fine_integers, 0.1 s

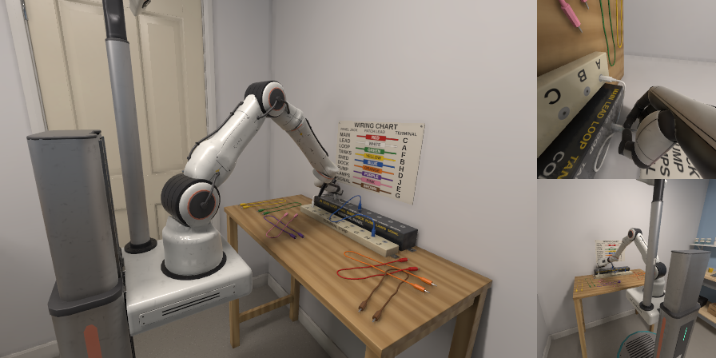R 826 256 103, 84 0 -55, 1 100 1, 0, tips 23 56 154, 27 75 156, 9 64 90, -14 60 79, -31 59 72. Base. Camera -81 -642 472, 48 84 -24, 87 -50 1
82554,25551,10315,237,21509,72,0,2301,5604,15407,2652,7504,15592,945,6416,8961,-1402,6022,7929,-3098,5920,7197,0,0,0

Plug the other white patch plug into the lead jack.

82578,25530,10214,234,21561,8,0,2602,6502,14857,2802,6801,15041,945,6316,9361,-1408,5877,8480,-2999,5770,7647,-1,8,-1
